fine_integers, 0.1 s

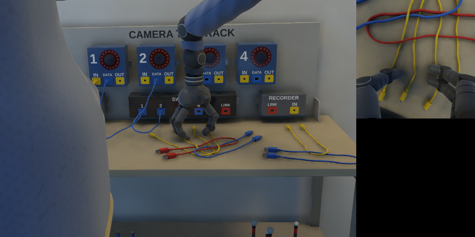R 834 -416 811, 0 0 -100, -34 94 0, 53, tips 0 -39 166, 15 36 167, -15 37 167. Camera -501 -284 1294, 95 -5 -30, -6 -100 -3
83430,-41596,81146,-5418,30931,-63,5293,0,-3893,16603,1517,3638,16728,-1517,3661,16696

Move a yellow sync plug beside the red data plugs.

83500,-41549,81429,-5425,30932,-64,5754,0,-4039,16639,1517,3840,16747,-1517,3939,16724
